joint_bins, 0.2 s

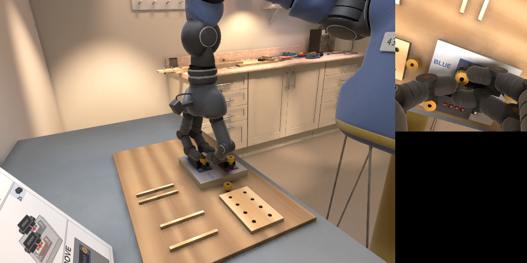R joints 121 34 -122 132 -64 10 -108, 571 -146 55, 1 -1 -100, 35 -94 1, 1, tips 0 -16 159, 15 16 162, -15 -1 154. Torso joints 607. Camera 749 333 319, -30 -89 -36, -94 34 -6

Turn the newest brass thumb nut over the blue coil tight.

127 129 131 128 126 128 202 0 128 128 128 128 128 128 128 128 128 127
